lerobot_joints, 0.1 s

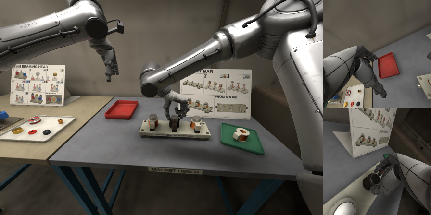R joints 127 48 -111 114 111 -96 160, 578 -174 95, -1 0 -100, 9 -100 0, 45, tips 14 20 134, 25 80 136, 6 80 135, -11 43 72. L joints 105 49 -60 96 79 -97 68, 677 86 278, 0 0 -100, -100 0 0, 104, tips 9 10 133, 25 -112 135, 6 -113 135, -11 -113 131. Torso joints 528. Camera 145 -18 394, 86 -18 -48, -20 -98 0
{"right_j1.pos": 127.3, "right_j2.pos": 47.6, "right_j3.pos": -111.2, "right_j4.pos": 113.6, "right_j5.pos": 111.1, "right_j6.pos": -96.0, "right_j7.pos": 159.8, "right_grip.pos": 43, "right_thumb_x.pos": 13.5, "right_thumb_y.pos": 19.6, "right_thumb_z.pos": 133.9, "right_index_x.pos": 25.4, "right_index_y.pos": 80.3, "right_index_z.pos": 135.6, "right_middle_x.pos": 6.4, "right_middle_y.pos": 80.4, "right_middle_z.pos": 135.2, "right_ring_x.pos": -10.8, "right_ring_y.pos": 43.4, "right_ring_z.pos": 71.5, "left_j1.pos": 104.8, "left_j2.pos": 49.1, "left_j3.pos": -60.1, "left_j4.pos": 96.4, "left_j5.pos": 78.7, "left_j6.pos": -96.6, "left_j7.pos": 68.4, "left_grip.pos": 100, "left_thumb_x.pos": 8.8, "left_thumb_y.pos": 9.9, "left_thumb_z.pos": 133.1, "left_index_x.pos": 24.9, "left_index_y.pos": -112.5, "left_index_z.pos": 134.8, "left_middle_x.pos": 6.5, "left_middle_y.pos": -112.6, "left_middle_z.pos": 135.3, "left_ring_x.pos": -11.3, "left_ring_y.pos": -113.2, "left_ring_z.pos": 131.3, "t1.pos": 528.4}

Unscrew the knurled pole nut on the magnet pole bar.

{"right_j1.pos": 127.2, "right_j2.pos": 47.7, "right_j3.pos": -111.2, "right_j4.pos": 113.7, "right_j5.pos": 110.9, "right_j6.pos": -95.8, "right_j7.pos": 160.0, "right_grip.pos": 35, "right_thumb_x.pos": 14.5, "right_thumb_y.pos": 23.6, "right_thumb_z.pos": 133.9, "right_index_x.pos": 25.4, "right_index_y.pos": 74.3, "right_index_z.pos": 135.6, "right_middle_x.pos": 6.5, "right_middle_y.pos": 75.4, "right_middle_z.pos": 135.2, "right_ring_x.pos": -10.8, "right_ring_y.pos": 44.1, "right_ring_z.pos": 71.1, "left_j1.pos": 104.8, "left_j2.pos": 49.1, "left_j3.pos": -60.1, "left_j4.pos": 96.4, "left_j5.pos": 78.7, "left_j6.pos": -96.6, "left_j7.pos": 68.4, "left_grip.pos": 100, "left_thumb_x.pos": 8.8, "left_thumb_y.pos": 9.9, "left_thumb_z.pos": 133.1, "left_index_x.pos": 24.9, "left_index_y.pos": -112.5, "left_index_z.pos": 134.8, "left_middle_x.pos": 6.5, "left_middle_y.pos": -112.6, "left_middle_z.pos": 135.3, "left_ring_x.pos": -11.3, "left_ring_y.pos": -113.2, "left_ring_z.pos": 131.3, "t1.pos": 528.4}
